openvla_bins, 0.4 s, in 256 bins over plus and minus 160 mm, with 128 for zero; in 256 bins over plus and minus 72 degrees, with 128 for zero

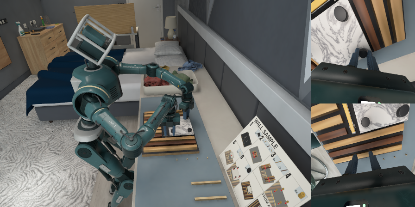R 77 165 1121, 5 85 53, 100 -5 -2, 33. L 200 85 1326, 5 85 53, 60 -45 66, 24. Base. Camera 858, -5 -85 -53

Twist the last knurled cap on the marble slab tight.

128 128 128 128 128 128 78 128 128 128 128 128 128 89 128 128 128
